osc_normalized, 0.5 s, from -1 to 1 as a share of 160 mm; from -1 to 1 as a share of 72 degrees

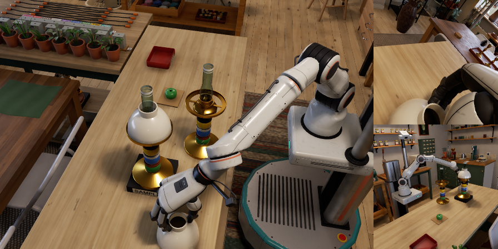R 564 594 90, 0 0 -100, 90 43 0, 50, tips 21 28 176, 34 98 178, 9 100 178, -14 61 80, -31 59 73. Base. Camera 459 1119 1052, 11 -70 -71, -98 -18 2

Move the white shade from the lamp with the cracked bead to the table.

[-0.001, -0.006, -0.017, -0.001, 0.005, 0.007, 0.23, -0.009, -0.109, 0.012, 0.007, 0.053, 0.007, 0.003, 0.050, 0.012, 0.000, 0.000, 0.000, 0.000, 0.000, 0.000, 0.000, 0.000, 0.000]
